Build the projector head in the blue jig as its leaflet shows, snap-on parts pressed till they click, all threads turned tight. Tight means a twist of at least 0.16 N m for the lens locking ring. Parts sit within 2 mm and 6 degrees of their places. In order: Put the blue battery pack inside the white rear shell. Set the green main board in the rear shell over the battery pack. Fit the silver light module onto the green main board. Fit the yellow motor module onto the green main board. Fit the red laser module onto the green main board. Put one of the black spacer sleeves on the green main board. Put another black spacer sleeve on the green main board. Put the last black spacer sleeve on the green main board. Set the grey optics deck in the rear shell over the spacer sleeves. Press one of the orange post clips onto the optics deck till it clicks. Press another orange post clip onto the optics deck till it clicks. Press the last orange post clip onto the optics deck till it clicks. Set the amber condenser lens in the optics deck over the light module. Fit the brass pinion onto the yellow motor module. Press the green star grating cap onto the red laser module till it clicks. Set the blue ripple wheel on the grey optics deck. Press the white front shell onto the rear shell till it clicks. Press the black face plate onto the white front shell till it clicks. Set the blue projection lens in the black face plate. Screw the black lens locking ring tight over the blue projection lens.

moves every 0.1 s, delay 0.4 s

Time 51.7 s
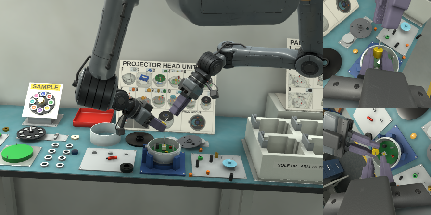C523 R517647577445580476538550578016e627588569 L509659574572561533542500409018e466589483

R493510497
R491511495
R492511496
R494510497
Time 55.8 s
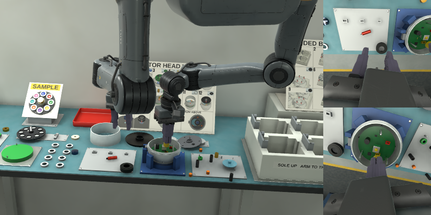C523 R514669565498600499593502537001e598594558 L472656565501600505599500487038e492590482

L498500500500496501500
hold
L500500500
hold
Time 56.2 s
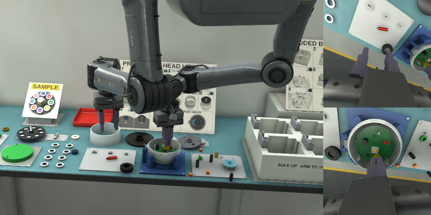C523 R514670565500600500594500534001e598594558 L462657564501600500594499533038e498591487

R500503500
R500505500
R500506501
R500505500
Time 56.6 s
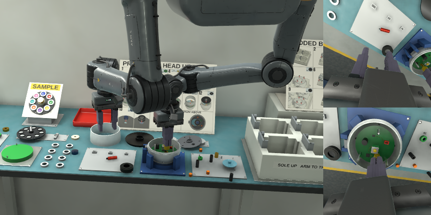C523 R514671565500600500594500534001e598594558 L461657564500600500593500537038e498591486

hold
hold
hold
R501505500
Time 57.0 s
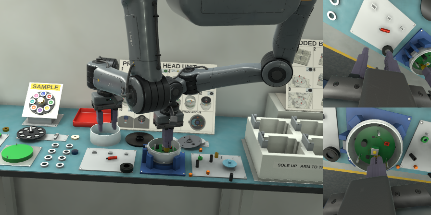C523 R514673565500600500594500534001e597594559 L461657564500600500593500536038e497591486

R502508500
R503510500
R503510500
R504509500500502499500
R504509499500503499500
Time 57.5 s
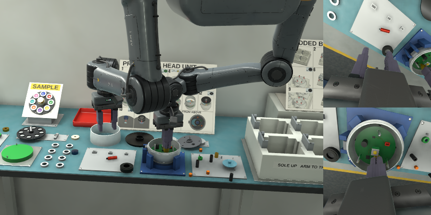C523 R514673565500600500594500534001e597594560 L461657564500600500593500536038e497591486

R504510499500504499500
R504510499500504500500
R504510499500501500500
R504510499500497499500
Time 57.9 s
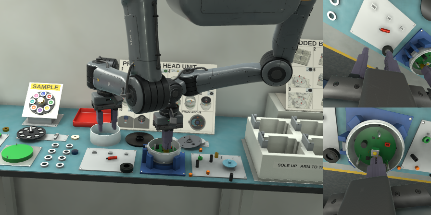C523 R514674565500600500594500533001e597594560 L461657564500600500593500536038e497591486

R504510499500495499500
R504510500500495500500
R504510500500495500500
R504510500500495499500
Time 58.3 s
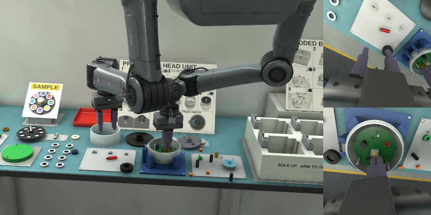C523 R514674565500600500595500531001e598594560 L461657564500600500593500536038e497591486

R502506500500499499500
R501503500500504500500
R501502500500504500500
hold
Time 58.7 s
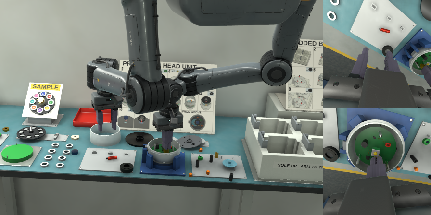C523 R514674565500600500593500537001e597594560 L461657564500600500593500536038e497591486

hold
R500501500
R500500500500500500510
R500500500500500500508
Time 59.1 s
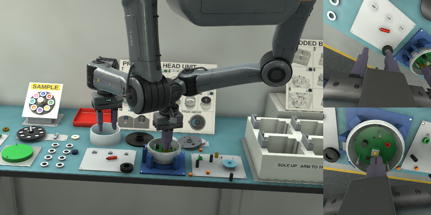C523 R514674565500600500594500534001e597594560 L461657564500600500593500536038e498591486

hold
hold
hold
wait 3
R500488500 L500502501500508500500
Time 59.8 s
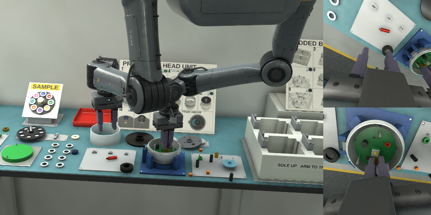C523 R514674565500600500594500534008e597594560 L461657564500600500593500536038e498591486

R501474500 L500504502500517500490
R506465500501499503500 L500511504500528500500
R515464500503498506500 L500519506500536500500
R529476500505496510500e549497510 L500522506500539500500
R538491500506493513500e566486546 L500521505500539499500e452499501
R550499499503489508500e563480543 L501522507500541499500e447496504
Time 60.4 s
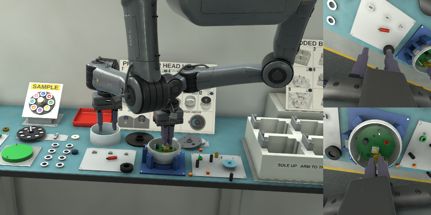C523 R514668565500600500594500534008e598594556 L461658564500600500597500524038e496591487

R557501497500485497500 L500523507500544500500
R558501493499482491500 L499524504500544500500
R558500493498481489500 L498523504500542499500
R553500497498483490500 L500519506500535499500
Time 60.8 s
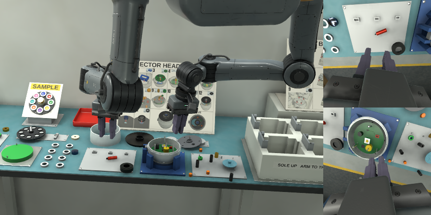C523 R525657565485599507591511541008e619592561 L461667566500600500594500467028e478592487

R541501498498487492500e510498462 L500513504501525500500
R526502498499492495500e505498470 L500508502501515500500
Re502499484 L500503500500506500500
R502501500500500499500
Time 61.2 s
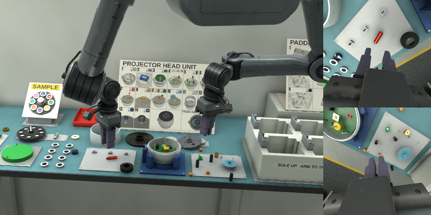C523 R550657562492600503578504563008e635588556 L461677569500600499553500415028e455588493

hold
hold
L501507500
L501517501500500499500
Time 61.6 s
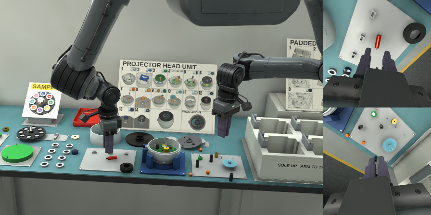C523 R561657561499600500569500572008e638587544 L461681570500600500530500405028e449586496

L500522501
L499523501
L499516500
L500507500
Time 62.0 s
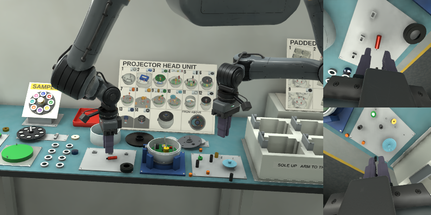C523 R561657561500600500569500572008e638587543 L461682570500600500530500405028e449586497

L500501500
L500499500500500501472
hold
hold
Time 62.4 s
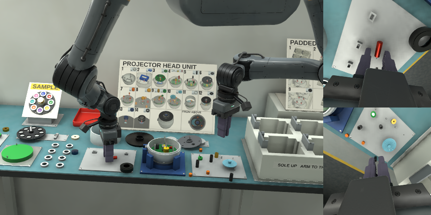C523 R562657561500600500569500572008e638587543 L461691570501600500530500405028e450587500

hold
hold
hold
hold
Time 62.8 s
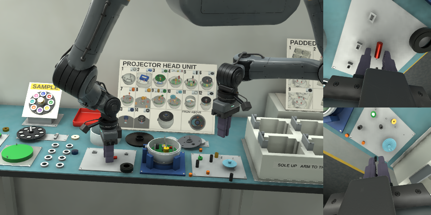C523 R562657561500600500569500572008e638587543 L461691570500600500530500405028e450587500

hold
L505491500500499496500
R498499501500500501500 L512482501500498491500
R490495504502500505500e511494531 L527477501500495482500
R481491509503501510518e520486556 L542475501501491473500
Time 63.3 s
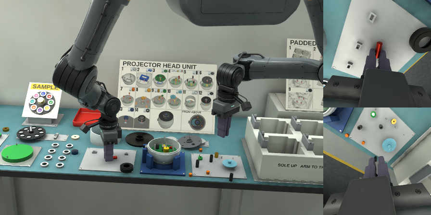C523 R562657561500600500569500572008e638587543 L461691570500600500530500405010e450587500

R472490515502503516500e522479561 L549473503503490471500
R460489517500503522500e517480550 L551472503506489472500
R454488519497503522500e503491528 L551471504510488474500e527504478
R452487519492503519500e487503513 L550471505514487477500e533502469
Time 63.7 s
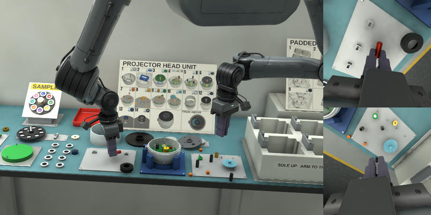C523 R559656561497600501569502572008e640586549 L467685570514599500533495406010e452588498

R451487518487502514500e471511512 L546472506518486481500e538498462
R453488517482500509500e458514517 L542473507520486485500e543494461
R456491514477499504500e447512524 L533478506518488490500
R461495510476498501500 L522484504514490493500
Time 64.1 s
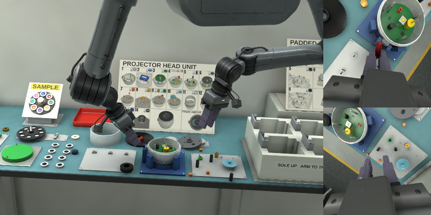C523 R544651569470595503570520569026e646580568 L489672571552584514545486412010e462590493

R471502503484498499500 L510491503508494496500
R482509497492499499500
R492509496
hold
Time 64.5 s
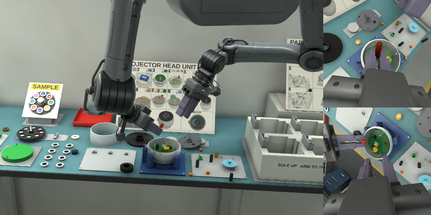C523 R524647577456587479566547559026e628585576 L508661573564562544559496419010e479588477

R500500500500500500500
R501500500
R500501500
R496506497
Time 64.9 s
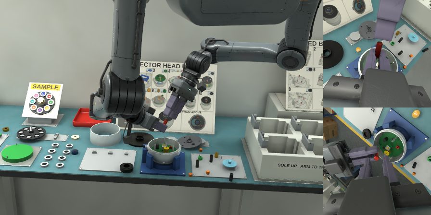C523 R514649577456583465565556551026e615587581 L510659574564556552563500423010e483587474

R493512494
R493513494
R495510495
R497506497
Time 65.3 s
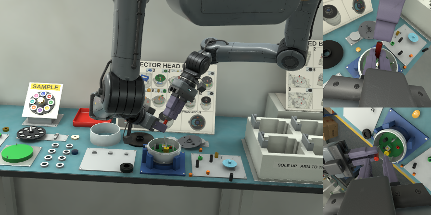C523 R514650577456583464565556551026e615587581 L510659574564556552563500422010e483587474

R499502499
hold
R500500501500500500474
hold
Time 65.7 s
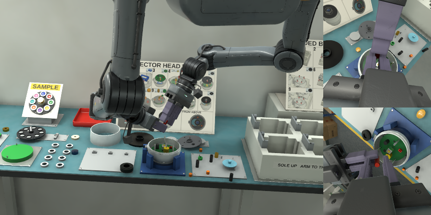C523 R511654575456583464565556551026e613588579 L510659574564556552563500422010e483587474

hold
hold
hold
hold
hold
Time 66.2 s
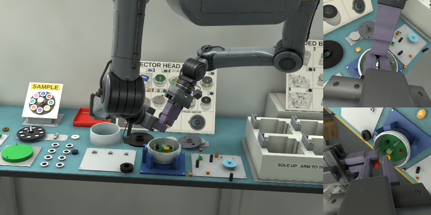C523 R511655575456583464565556551026e612588579 L510659574564556552563500422010e483587474

hold
L500500500500500500520
hold
hold
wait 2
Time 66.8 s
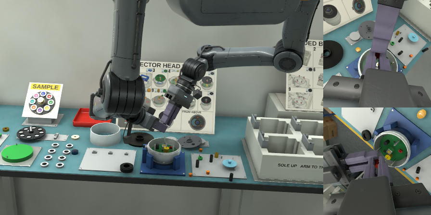C523 R511655575456583464565556551010e612588579 L510659574564556552563500422010e483587474

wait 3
L495495495
L488490490500500501470
L478489484498498503500
R500500500500501499500 L475492483496496504500
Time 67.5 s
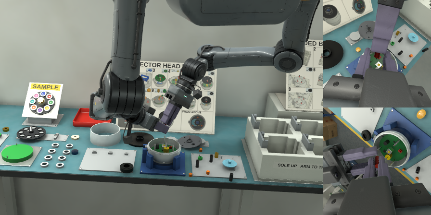C523 R511655575456583464565556551010e612588579 L510659574564556552563500422030e483587474

R502505499501506493500 L486510493495496505500
R504511499502513486500 L500528507495496506500
R508516500505521479500 L510531515
R509519499507526475500 L513526515499499501500
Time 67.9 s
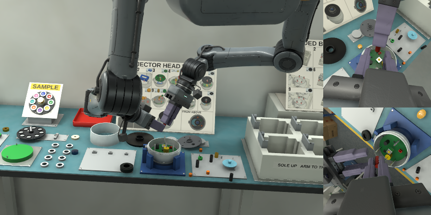C523 R511655575456583464565556551010e612588579 L505655570562559552564500423030e481585469

R508520499509529475500 L511520511e509508516
R508519500511529477500 L509515508
R508516499511525482500 L505508504
R506512499510518487500 L501502501
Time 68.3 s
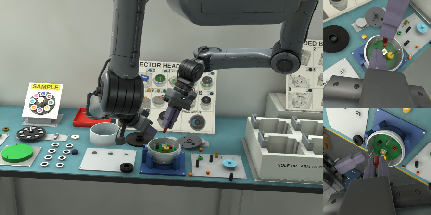C523 R513659575468591474583540538010e609589577 L503664571555565551568500427000e483586471

R504508500506510493500
R501504501
hold
hold
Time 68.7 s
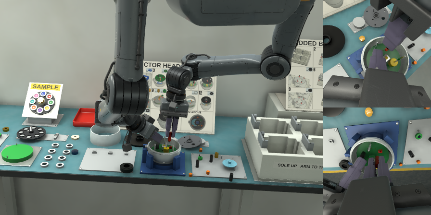C523 R517667574494600496600506502010e599592569 L507671575555566551568500427000e485588476

hold
R500503500 L500503500500501500500
R501506500 L500506501500503500500
R501507500 L500506501
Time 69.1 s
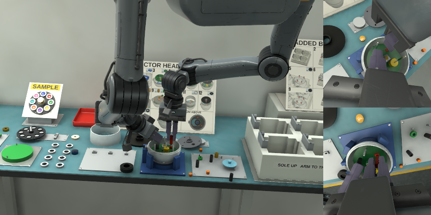C523 R518670574501600501600499493010e597592568 L507671575555566551568500427000e485588476

R500505500 L501505500
hold
hold
hold
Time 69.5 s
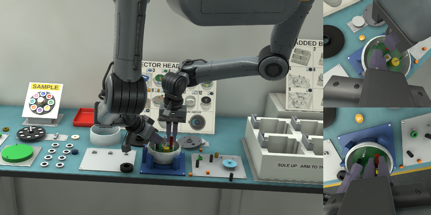C523 R518671574501600501600499493010e597592569 L507672575556566550566500425000e484589477

R501507499 L500505498
R502510499 L500507498
R503509499499502500500
R503509499500504500500
R503507499500504500500
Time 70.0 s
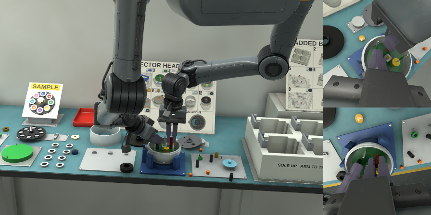C523 R518672574500600501600500493010e597592570 L507673575557565550566500425000e484589478

R503507499500504500500
R503507499500501499500 L500508496
R503507499500497499500
R503507499500495500500
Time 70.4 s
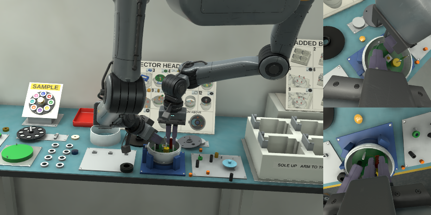C523 R518673574500600501600500490010e597592570 L507673576557565551566501425000e484589478

R503507499500494500500
R503507499500494499500
R503507499500495499500e498498508
R502504499500500500500e499498505 L501506497
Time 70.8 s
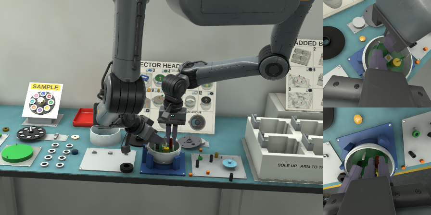C523 R518673574500600501600500491010e598592569 L507673575557564551566501425000e483589478

R501502499500505500500 L501505497
R501501499
hold
hold
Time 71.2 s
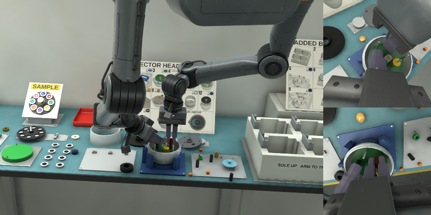C523 R518673574500600501600500498010e597591571 L507673575557564551566501425000e483589478

R500500500 L501503498
R500500500500500500510 L501501499
R500500500500500500508
hold
hold
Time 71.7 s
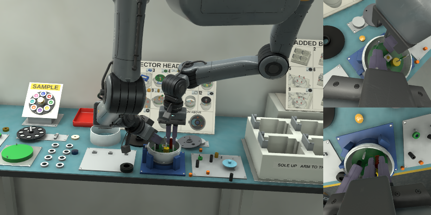C523 R518673574500600501600500493010e597591571 L507673575557565551566500425000e484589478

hold
hold
hold
hold
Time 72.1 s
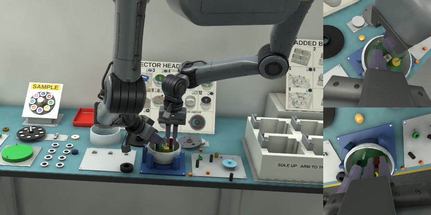C523 R518673574500600501600500493020e597591571 L507673575556566550566500425000e484589478

R500491499 L494493494
R501481499500500500510 L487486488499499501500
R508477495500502500500 L475482485495492504500
R519479492500505500500 L466482487491483507500e517487473
R532495488500508500500 L465486491488476508500
R540512486500510499500 L465492496486472507500
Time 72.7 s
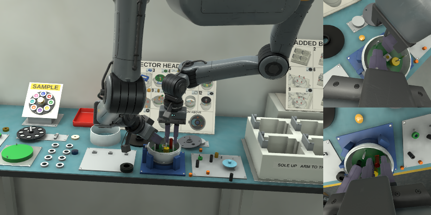C523 R518671575500600501600500493018e597592570 L506671574556566550566500425000e483588477

R539521487500510499500 L464494498484470505500
R533524487499508500500 L464493496482470504500
R525521490499506501500 L464493494481470503500e523502512
R518515494500505501500 L466494494479471501500
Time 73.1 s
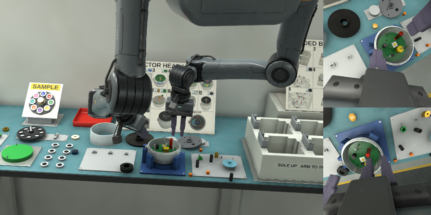C523 R525664571500600501599501486026e605594559 L492664569538577552582499442000e489583466

R509508498 L467494494477470500500
R502503499 L468492494476471499500
L476493493478476499500
L483495495482482499500
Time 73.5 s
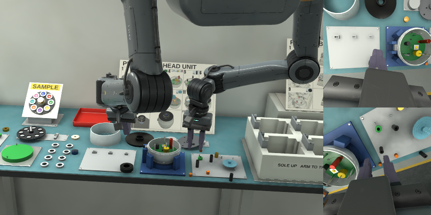C523 R540673565500600500597500474028e621591564 L477661567511591540599495485000e500582467

L490498497489490499500
hold
hold
hold
